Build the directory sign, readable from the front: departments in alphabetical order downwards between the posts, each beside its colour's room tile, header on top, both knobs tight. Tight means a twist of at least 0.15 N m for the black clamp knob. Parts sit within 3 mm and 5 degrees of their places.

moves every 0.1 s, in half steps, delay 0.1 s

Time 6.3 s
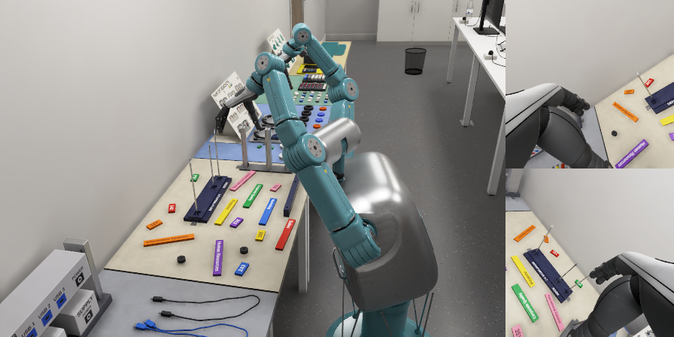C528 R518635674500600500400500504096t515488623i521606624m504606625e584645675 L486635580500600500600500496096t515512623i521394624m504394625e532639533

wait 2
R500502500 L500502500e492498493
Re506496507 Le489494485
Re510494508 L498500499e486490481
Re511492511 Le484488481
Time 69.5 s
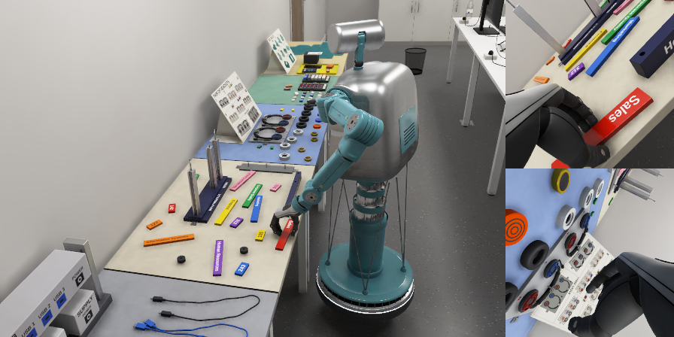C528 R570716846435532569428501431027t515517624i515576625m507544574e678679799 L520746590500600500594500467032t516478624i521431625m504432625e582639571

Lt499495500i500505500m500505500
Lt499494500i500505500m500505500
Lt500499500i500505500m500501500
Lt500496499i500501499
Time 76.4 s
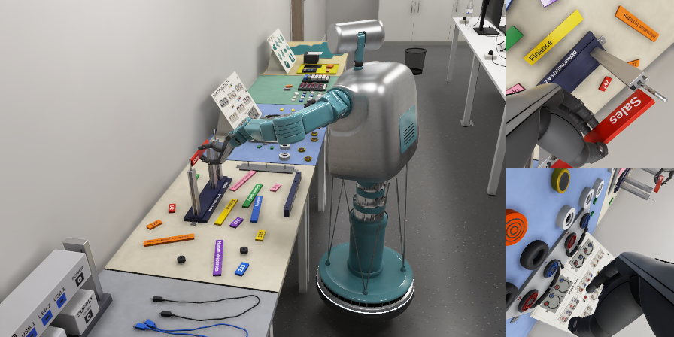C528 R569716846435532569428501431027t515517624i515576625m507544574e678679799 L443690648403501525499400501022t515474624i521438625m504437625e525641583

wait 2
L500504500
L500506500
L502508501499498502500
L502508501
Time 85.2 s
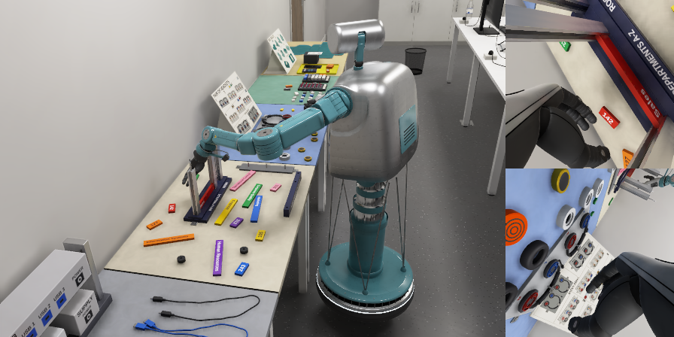C528 R569716846435532569428501431027t515517624i515576625m507544574e678679799 L427717641451567444533454417038t515480625i521427625m504427625e508661601

L478502500517476500500
L471502502521468502500
L471504502523468502500
L474506500523468502500
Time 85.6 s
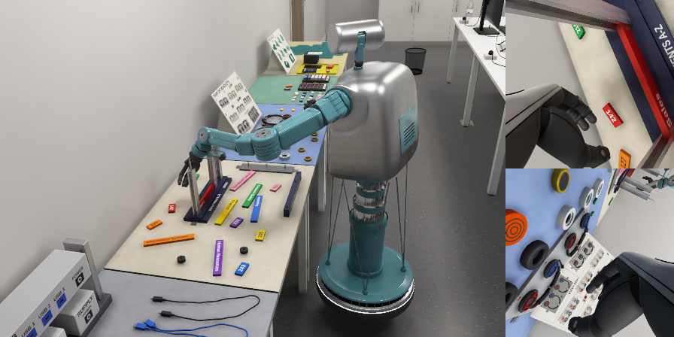C528 R569716846435532569428501431027t515517624i515576625m507544574e678679799 L423718641460573444548464420038t515480625i521427625m504427625e506663603

L474506500521468502500
L474508500521468502500
L474508500523468502500
L476510501523468502500
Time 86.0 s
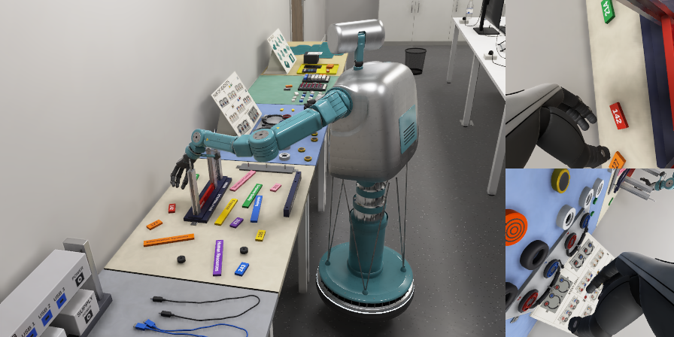C528 R569716846435532569428501431027t515517624i515576625m507544574e678679799 L417720641473581449566478429038t515480625i521427625m504427625e504665607

L477512499521470502500
L478512502521470502500
L478512500522468500500
L480514501522468500500
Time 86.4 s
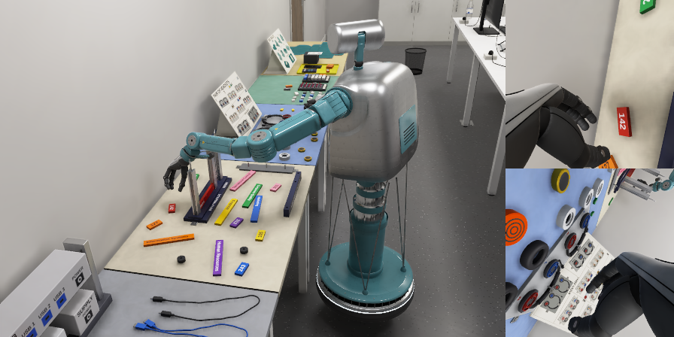C528 R569716846435532569428501431027t515517624i515576625m507544574e678679799 L413723642483589458582489443038t515480625i521427625m504427625e503668612

L480514501523468502500
L483516500523470502500
L485518500522470500500
L485518500522468500500
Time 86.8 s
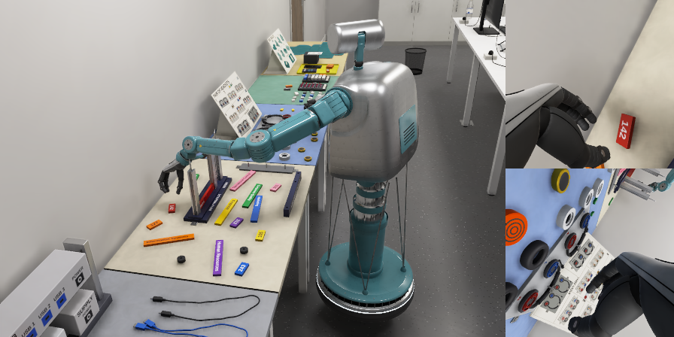C528 R569716846435532569428501431027t515517624i515576625m507544574e678679799 L409726642491595470593497463038t515480625i521427625m504427625e501671617

L487520501521468502500
L489522500521468502500
L490522498522468500500
L491522501522468500500
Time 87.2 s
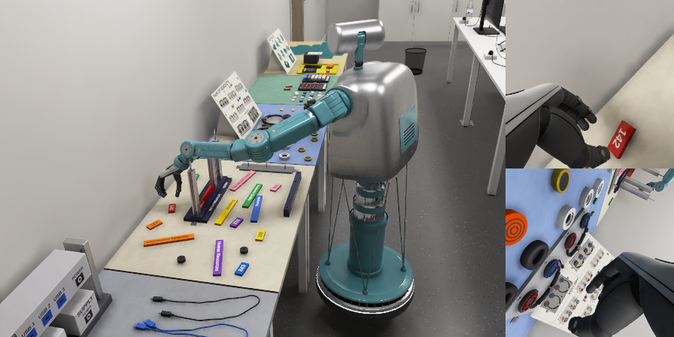C528 R569716846435532569428501431027t515517624i515576625m507544574e678679799 L407731643496599484599501486038t515480625i521427625m504427625e500673622

L493522502522470500500
L497522501517474500500
L498518499513480501500
L498510499506488500500
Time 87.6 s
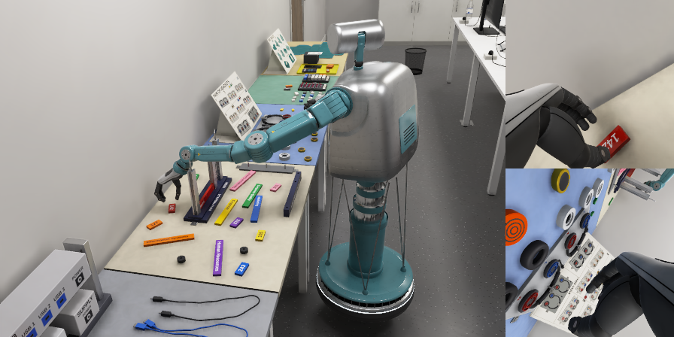C528 R569716846435532569428501431027t515517624i515576625m507544574e678679799 L406736644499600498600502507038t515480625i521427625m504427625e500675625

hold
hold
hold
L501510498
L501522498
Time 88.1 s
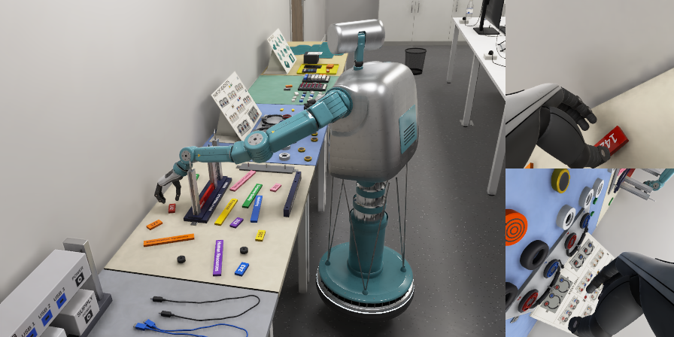C528 R569716846435532569428501431027t515517624i515576625m507544574e678679799 L406736643498600500599502510038t515480625i521427625m504427625e500676626

L502532501
L502538501501500498500
L501534498
L500526500
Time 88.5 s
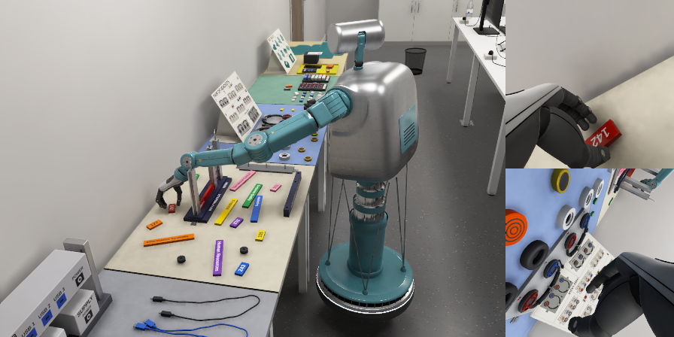C528 R569716846435532569428501431027t515517624i515576625m507544574e678679799 L406744643499600500599501510038t515480625i521427625m504427625e500678630

L500514500
hold
hold
Lt500496500i500503500m501502500
Lt500493500i500505500m501505500
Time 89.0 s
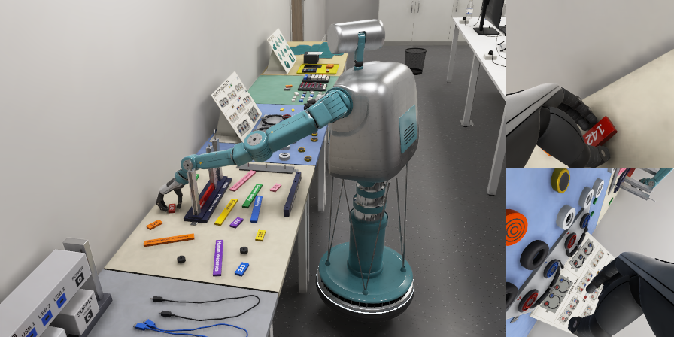C528 R570716846435532569428501431027t515517624i515576625m507544574e678679799 L406746643499600500599501510038t515480625i521427625m504427625e499678633

Li500505500
Lt500494500i500505500m500505500
Lt500494500i500505500m500505500
Lt500494499i500505500m500505500
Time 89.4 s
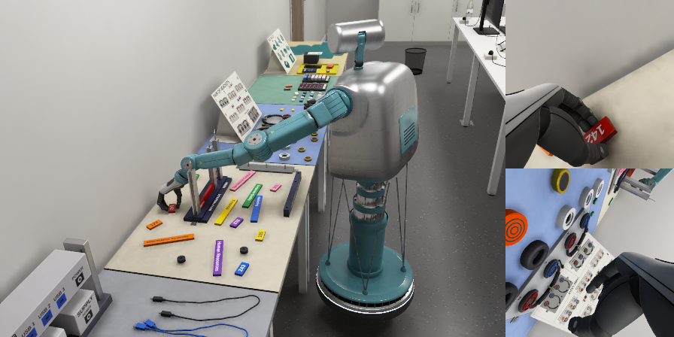C528 R570716846435532569428501431027t515517624i515576625m507544574e678679799 L406746643499600500599501510028t515475625i521432625m504432625e499678633

L499504497t500498499i500501500m499500500
Lt501490497i500505498m500501499
Lt501483495i499509497m500504498
Lt502478494i499513496m500506498
